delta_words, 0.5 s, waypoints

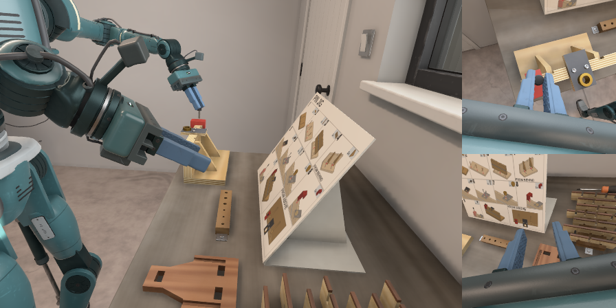R -43 156 379, 80 51 33, 39 -1 -92, 39. L -97 216 971, 50 82 -28, -51 3 -86, 13. Base. Camera 1240, 2 37 93, 100 -5 0

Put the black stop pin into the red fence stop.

R right 0 tipaway 0 L down 13 near 1 tipaway 0 close 13 B500500500
